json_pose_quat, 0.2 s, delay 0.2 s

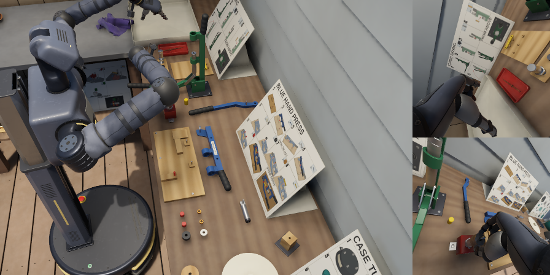R 434 101 111, 0 0 -100, 81 -58 0, 15, tips 13 26 124, 15 66 126, 7 45 63, -10 43 56, -22 42 51. L 491 575 193, 12 43 -89, -96 26 0, 70, tips 15 12 123, 16 -102 125, 6 -43 75, -10 -40 66, -22 -39 59. Base. Camera 218 -1043 1172, 21 62 -75, 95 -31 1
{"right": {"position": [0.434, 0.101, 0.111], "rotation": [0.001, 0.890, 0.456, 0.000], "gripper": 0.015, "thumb": [0.013, 0.026, 0.124], "index": [0.015, 0.066, 0.126], "middle": [0.007, 0.045, 0.063], "ring": [-0.010, 0.043, 0.056], "little": [-0.022, 0.042, 0.051]}, "left": {"position": [0.491, 0.575, 0.193], "rotation": [0.182, -0.591, 0.773, 0.139], "gripper": 0.070, "thumb": [0.015, 0.012, 0.123], "index": [0.016, -0.102, 0.125], "middle": [0.006, -0.043, 0.075], "ring": [-0.010, -0.040, 0.066], "little": [-0.022, -0.039, 0.059]}, "base": [0.000, 0.000, 0.000]}

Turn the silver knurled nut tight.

{"right": {"position": [0.434, 0.101, 0.110], "rotation": [-0.001, 0.678, 0.735, -0.001], "gripper": 0.022, "thumb": [0.014, 0.021, 0.124], "index": [0.016, 0.071, 0.126]}, "left": {"position": [0.490, 0.574, 0.193], "thumb": [0.016, 0.013, 0.123], "index": [0.016, -0.105, 0.124], "little": [-0.021, -0.040, 0.058]}}
